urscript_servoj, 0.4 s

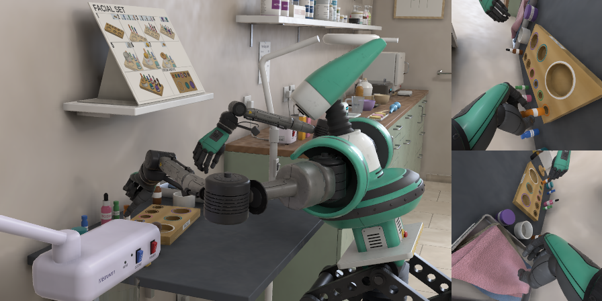R joints 104 62 -71 98 -88 72 130, 616 -261 892, 34 -28 -90, 25 95 -20, 26, tips 15 26 124, 21 68 125, 4 67 125, -13 67 122, -27 70 109. L joints 105 66 -84 108 79 -44 -37, 641 216 857, 56 20 -80, -34 94 0, 5, tips 15 -33 124, 16 -60 125, 7 -45 63, -10 -42 56, -22 -42 51. Torso joints 111. Base. Camera -240 1652 1343, 38 -91 -18, -92 -39 2
servoj([1.8169, 1.0853, -1.2400, 1.7054, -1.5279, 1.2582, 2.2682]) # right
rq_move(186) # right
set_thumb([0.015, 0.026, 0.124]) # right
set_index([0.021, 0.068, 0.125]) # right
set_middle([0.004, 0.067, 0.125]) # right
set_ring([-0.013, 0.067, 0.122]) # right
set_little([-0.027, 0.070, 0.109]) # right
servoj([1.8408, 1.1545, -1.4723, 1.8867, 1.3801, -0.7700, -0.6395]) # left
rq_move(243) # left
set_thumb([0.015, -0.033, 0.124]) # left
set_index([0.016, -0.060, 0.125]) # left
set_middle([0.007, -0.045, 0.063]) # left
set_ring([-0.010, -0.042, 0.056]) # left
set_little([-0.022, -0.042, 0.051]) # left
set_torso([0.111])
set_base([0.000, 0.000, 0.0000])

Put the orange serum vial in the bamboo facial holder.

set_index([0.021, 0.067, 0.125]) # right
set_ring([-0.013, 0.068, 0.122]) # right
set_little([-0.027, 0.069, 0.109]) # right
servoj([1.8343, 1.1625, -1.4763, 1.9083, 1.3424, -0.7563, -0.6178]) # left
rq_move(255) # left
set_thumb([0.017, -0.046, 0.120]) # left
set_index([0.018, -0.048, 0.121]) # left
set_ring([-0.010, -0.043, 0.055]) # left
set_little([-0.021, -0.042, 0.051]) # left
